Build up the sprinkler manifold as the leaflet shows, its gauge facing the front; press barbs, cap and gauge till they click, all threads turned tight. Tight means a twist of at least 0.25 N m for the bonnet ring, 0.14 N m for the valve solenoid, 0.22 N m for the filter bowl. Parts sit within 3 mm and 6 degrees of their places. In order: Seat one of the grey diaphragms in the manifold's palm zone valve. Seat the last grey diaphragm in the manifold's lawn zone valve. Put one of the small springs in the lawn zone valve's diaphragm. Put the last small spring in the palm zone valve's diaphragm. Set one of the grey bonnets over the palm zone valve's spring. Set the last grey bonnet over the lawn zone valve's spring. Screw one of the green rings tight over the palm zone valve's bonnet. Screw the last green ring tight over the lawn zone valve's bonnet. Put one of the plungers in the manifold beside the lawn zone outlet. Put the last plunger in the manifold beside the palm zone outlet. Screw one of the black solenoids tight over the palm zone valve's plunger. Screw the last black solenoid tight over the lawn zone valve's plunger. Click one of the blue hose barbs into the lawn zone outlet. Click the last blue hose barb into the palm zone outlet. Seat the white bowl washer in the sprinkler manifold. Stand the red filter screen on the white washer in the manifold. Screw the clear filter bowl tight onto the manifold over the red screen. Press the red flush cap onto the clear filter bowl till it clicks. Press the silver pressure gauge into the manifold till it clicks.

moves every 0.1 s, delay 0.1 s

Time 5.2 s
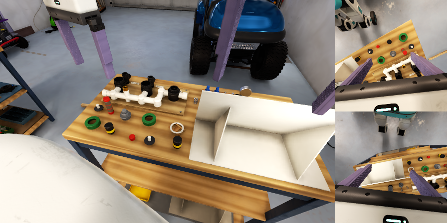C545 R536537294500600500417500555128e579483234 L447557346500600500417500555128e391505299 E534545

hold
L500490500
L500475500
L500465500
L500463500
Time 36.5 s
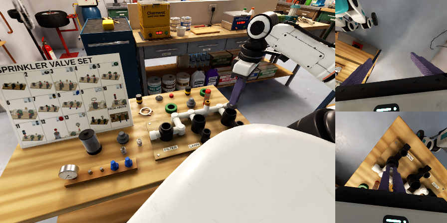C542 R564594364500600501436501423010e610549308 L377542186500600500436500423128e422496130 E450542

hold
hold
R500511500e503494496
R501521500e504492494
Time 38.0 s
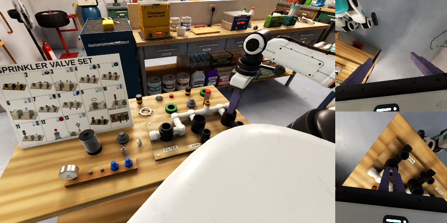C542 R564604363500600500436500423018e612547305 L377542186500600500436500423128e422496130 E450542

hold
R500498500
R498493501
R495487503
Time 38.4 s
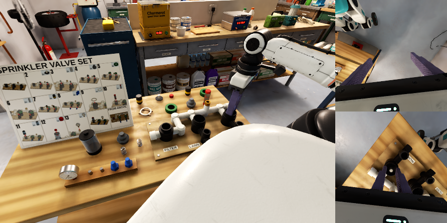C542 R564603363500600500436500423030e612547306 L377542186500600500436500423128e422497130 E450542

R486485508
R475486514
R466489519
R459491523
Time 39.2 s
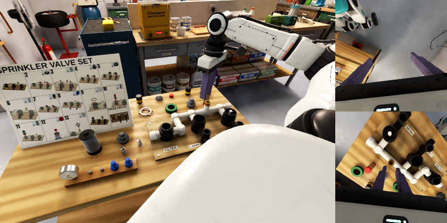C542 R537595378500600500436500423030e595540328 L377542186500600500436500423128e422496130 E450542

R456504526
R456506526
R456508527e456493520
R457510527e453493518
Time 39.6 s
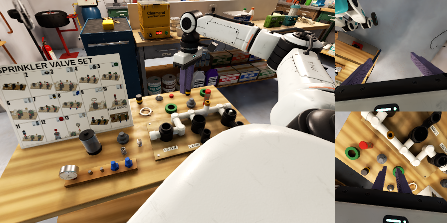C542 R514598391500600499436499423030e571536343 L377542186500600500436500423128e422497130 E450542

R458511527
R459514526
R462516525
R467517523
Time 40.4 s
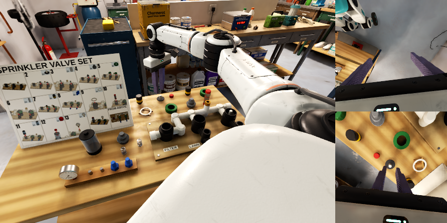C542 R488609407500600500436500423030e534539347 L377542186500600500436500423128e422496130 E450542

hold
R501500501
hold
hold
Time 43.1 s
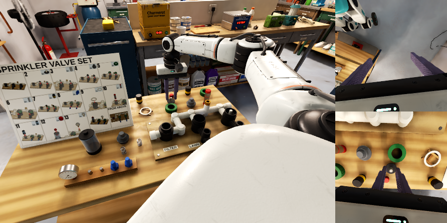C542 R504617401500600500402500482011e556541347 L377542186500600500436500423128e422496130 E450542

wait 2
R500499500
R500491501
R501481501
R506474496e508488498
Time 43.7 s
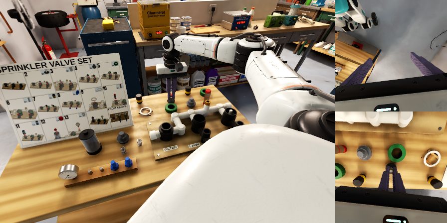C542 R504615401500600500402500482010e556540347 L377542186500600500436500423128e422496130 E450542

R511471490
R516471479
R520474469499500500500
R522479463
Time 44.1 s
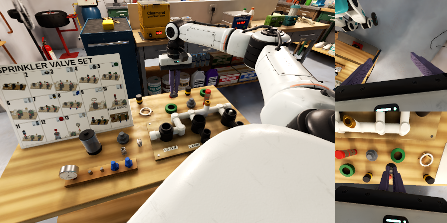C542 R508603396500600501402500482010e564536345 L377542186500600500436500423128e422496130 E450542

R522483460
R521487458
R521490457
R521493457
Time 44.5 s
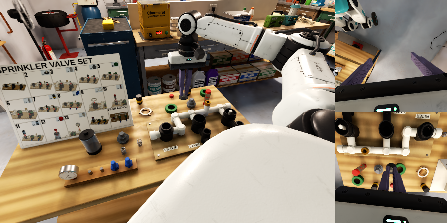C542 R519595377500600501402500482010e585538336 L377542186500600500436500423128e422496130 E450542

R521496457
R519499460
R516502465
R511505474
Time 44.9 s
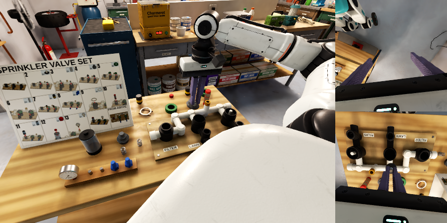C542 R527593361500600501402500482010e594540329 L377542186500600500436500423128e422496130 E450542

R507506483e509507489
R503505492
R501502498
hold
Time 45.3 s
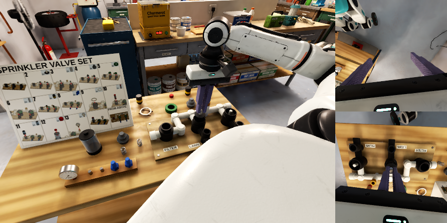C542 R531595353500600500402500482010e599542324 L377542186500600500436500423128e422496130 E450542

hold
R500510500
R500519500
R500520501500500501500
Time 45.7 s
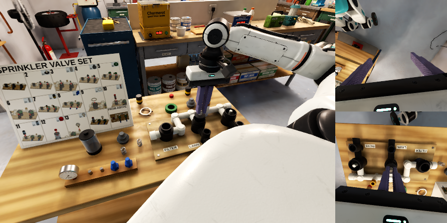C542 R531597353500600500402500482010e599542324 L377542186500600500436500423128e422496130 E450542

R500516500
R500509500
hold
hold
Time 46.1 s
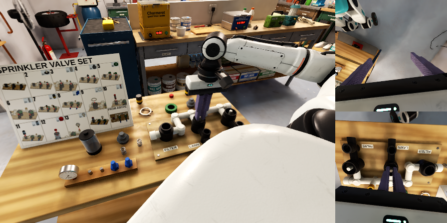C542 R531604353499600500402499482010e600542323 L377542186500600500436500423128e422496130 E450542

hold
R500499500500500500524
hold
hold
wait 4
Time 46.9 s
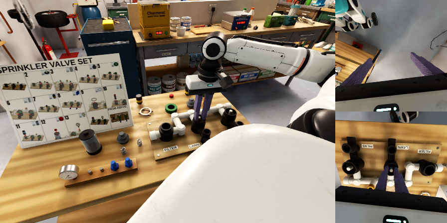C542 R531604353499600500402499482034e600542323 L377542186500600500436500423128e422496130 E450542

hold
R499497500
R498491500500499500500
R492488498500495500500
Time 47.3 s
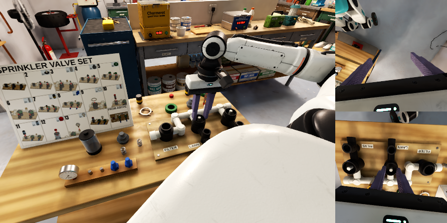C542 R530603353499600500402499482034e600542323 L377542186500600500436500423128e422496130 E450542

R482489494500490500500
R470492491500485500500
R461493488500481500500
R456495486500479500500
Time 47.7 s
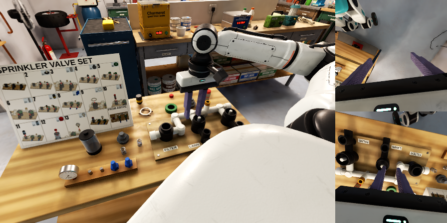C542 R518598349499600500408499461034e591539331 L377542186500600500436500423128e422496130 E450542

R454498486500478500500
R454500486500478500500
R454502486500478500500
R454505486500478501500e457491517
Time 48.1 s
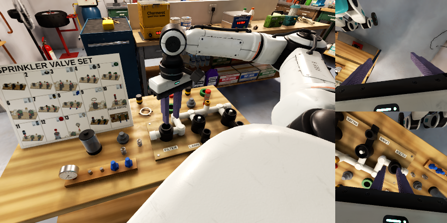C542 R500597343500600500424500435034e578537340 L377542186500600500436500423128e422496130 E450542

R455508486500478501500
R457511487500478501500
R461517487500479501500
R469519490500482501500
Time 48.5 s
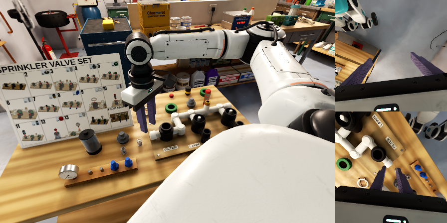C542 R479603336500600500453500412034e553534347 L377542186500600500436500423128e422496130 E450542

R481519494500486501500
R490515497501491501500
hold
R500502500
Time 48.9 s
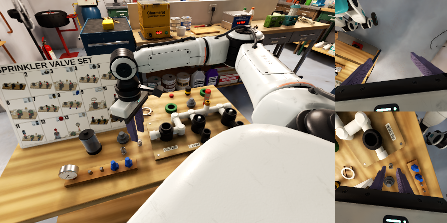C542 R473609334500600500467500406034e547536348 L377542186500600500436500423128e422496130 E450542

hold
hold
hold
R500510501
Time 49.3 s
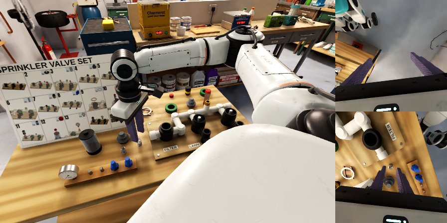C542 R473609335499600500467500406034e547536348 L377542186500600500436500423128e422496130 E450542

R500521501
R499523500
R499519501
R500511500
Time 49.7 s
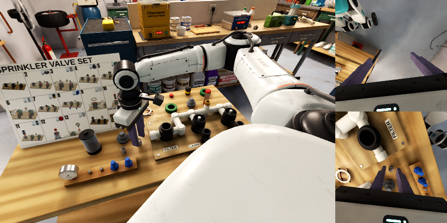C542 R473618335500600500466500406034e547540348 L377542186500600500436500423128e422496130 E450542

hold
hold
hold
R500500500500500500466
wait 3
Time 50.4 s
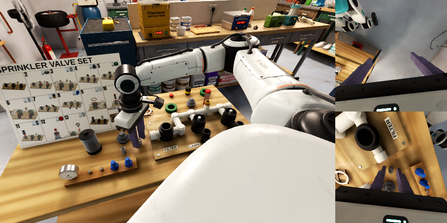C542 R473619335499600500466500406034e547540348 L377542186500600500436500423128e422496130 E450542

hold
hold
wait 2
R500492500
R501479501e502489500 Le500499500
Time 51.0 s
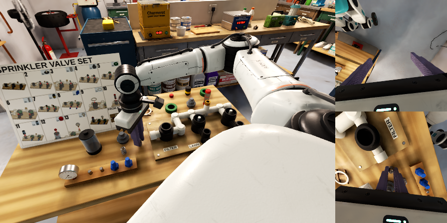C542 R473619335499600500466500406017e547540348 L377542186500600500436500423128e422496130 E450542

R505467503
R511461505
R521463509499500499500
R533470512
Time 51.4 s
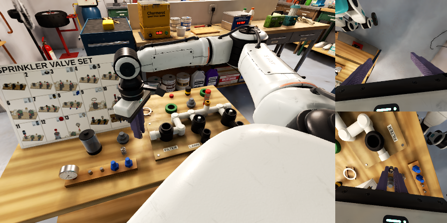C542 R475606336499600501466500406017e550535347 L377542186500600500436500423128e422496130 E450542

R541477514
R545483515
R547488514
R548492514
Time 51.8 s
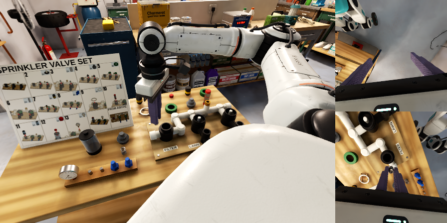C542 R495594343499600500466499406017e573535342 L377542186500600500436501423128e422496130 E450542

R549496514
R550499514
R548501513
R544503511
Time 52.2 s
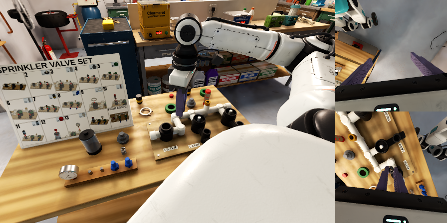C542 R517593349499600500466499406017e591539331 L377542186500600500436501423128e422496130 E450542

R535506509
R524508506e513508485
R514507504
hold
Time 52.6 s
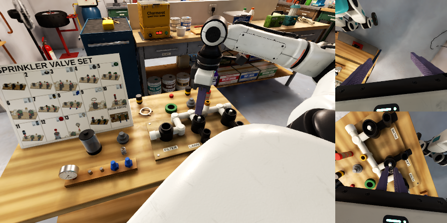C542 R530595353499600500467500406017e599542324 L377542186500600500436500423128e422496130 E450542

hold
hold
hold
R499507500
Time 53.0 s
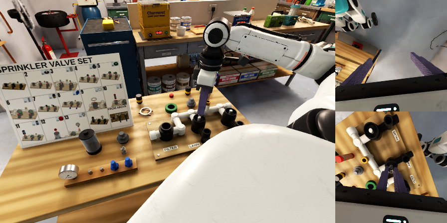C542 R531596353500600500466500406017e599542324 L377542186500600500436500423128e422496130 E450542

R499514500
R499517500
R500516499
R500510499
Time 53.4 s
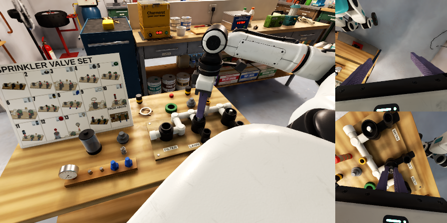C542 R531601353500600500466500406017e599542324 L377542186500600500436500423128e422496130 E450542

hold
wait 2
R500500500500500500518
hold
hold
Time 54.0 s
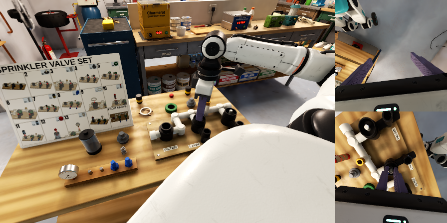C542 R531603353500600500466500406017e600542323 L377542186500600500436500423128e422496130 E450542

hold
hold
hold
R500495500
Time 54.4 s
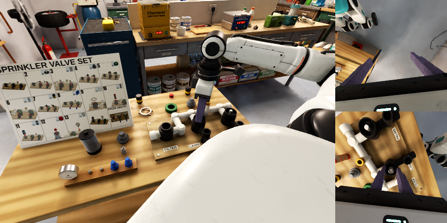C542 R531603353500600500466500406035e600542323 L377542186500600500436500423128e422496130 E450542

R499487500
R493484499500501500500
R483485497500503500500
R470488493500505500500
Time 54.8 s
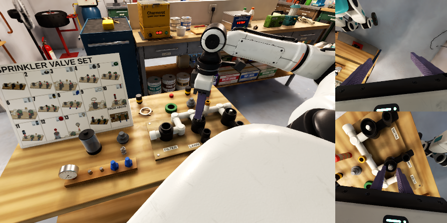C542 R528598352500600500465500406035e598541324 L377542186500600500436500423128e422496130 E450542

R459491489500508500500
R453495485500510500500
R451499483500510500500
R450502482499510500500e457489524
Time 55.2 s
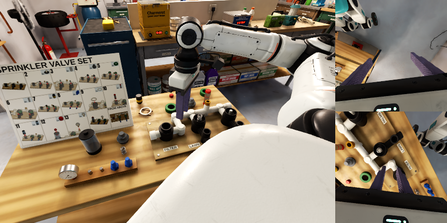C542 R510595347500600500454501411035e586538335 L377542186500600500436500423128e422496130 E450542

R450504482499510501500e457486520
R452506482500510501500e454491517
R453509481500510501500e453496514
R453512480500510501500e452495510
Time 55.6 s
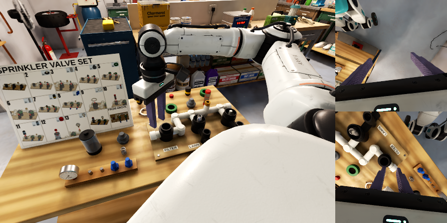C542 R486598337501600500439500421035e560534346 L377543186500600500436500423128e422497130 E450542

R453513480500510501500e452497507
R456514480500510501500
R460517481500509501500
R468518485500508501500
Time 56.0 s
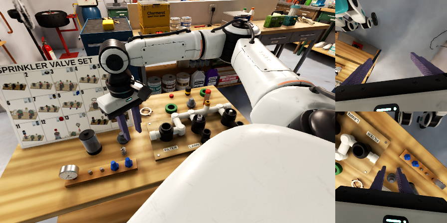C542 R468603329501600500429500430035e543533348 L377542186500600500436500423128e422496130 E450542

R478516490500506501500
R488512494500503501500
hold
R499501500
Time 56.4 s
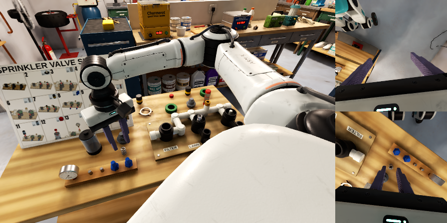C542 R460610325500600500424500435035e532535347 L377542186500600500436500423128e422496130 E450542

hold
hold
R500510501
R500520502
R501523502
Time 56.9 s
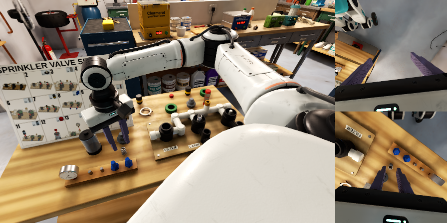C542 R460611325500600500424500435035e532536347 L377542186500600500436500423128e422496130 E450542

R500519501
R500511500e499502501
Re499497499
R500500500
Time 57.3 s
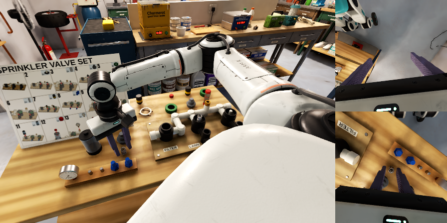C542 R460619326500600500424500435035e531539347 L377542186500600500436500423128e422497130 E450542

hold
R500500500500500500465
hold
hold
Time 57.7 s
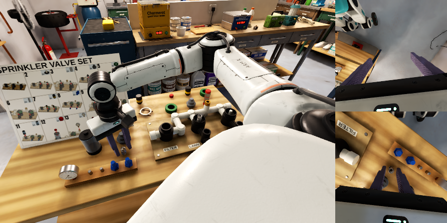C542 R460619326500600500424500435035e531539347 L377542186500600500436500423128e422496130 E450542

hold
hold
hold
R500499500
R502492501
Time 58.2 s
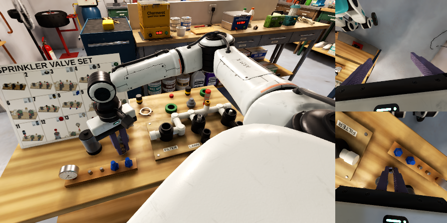C542 R460619326500600500424500435016e531539347 L377542186500600500436500423128e422496130 E450542

R505484502
R515477505
R525473508
R534472511
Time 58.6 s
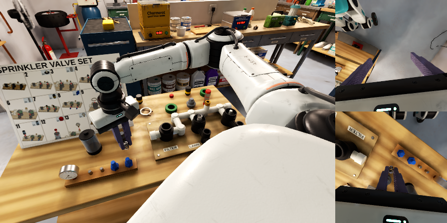C542 R465611328499600500424500435016e535536347 L377542186500600500436500423128e422496130 E450542

R540473513
R544475514
R546478515
R546482516
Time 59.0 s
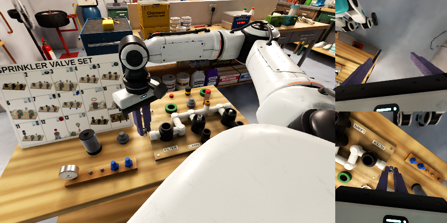C542 R485598334499600500424499435016e560534346 L377542186500600500436501423128e422496130 E450542

R547485517
R548487517
R549489517
R549491517
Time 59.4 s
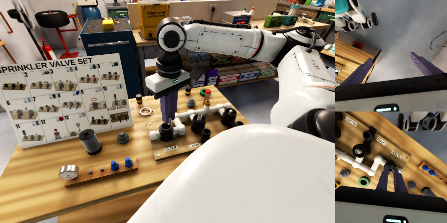C542 R503593341499600500424499435016e576536340 L377542186500600500436501423128e422496130 E450542

R550493517
R550495517
R549497518e531512472
R549499518e526513473
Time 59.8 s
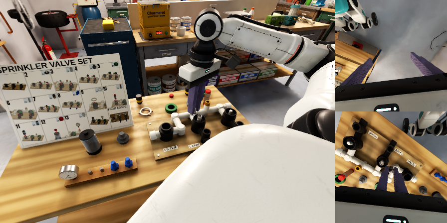C542 R525590349499600500424499435016e594540329 L377542186500600500436501423128e422496130 E450542

R550501517e523514473
R550504517e522508472
R549506517e521497472
R545508516e517488475
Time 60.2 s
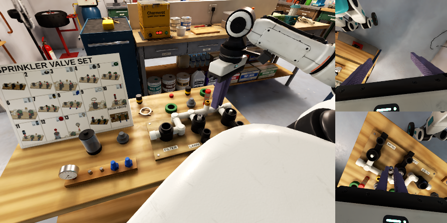C542 R550591357499600499424499435016e608544313 L377542186500600500436500423128e422496130 E450542

R540509515e513489479
R530509512
R520510507
R509506503
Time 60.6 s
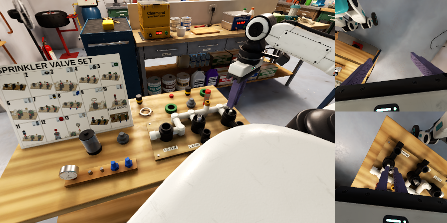C542 R564596362500600500424499435016e612541306 L377542186500600500436500423128e422496130 E450542

R502502501
hold
hold
R499506501
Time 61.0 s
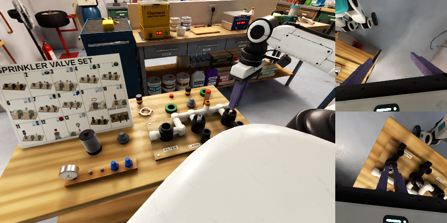C542 R564596363500600500424500435016e612541306 L377542186500600500436500423128e422496130 E450542

R499513501
R499516501
R500516500501500500500
R500510500
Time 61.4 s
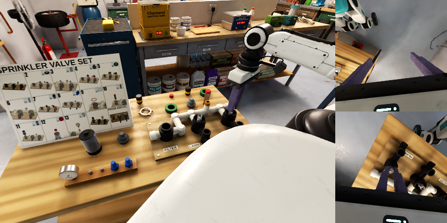C542 R564602363500600500424500435016e612541306 L377542186500600500436500423128e422496130 E450542

hold
hold
R500500500500501500530
hold
hold
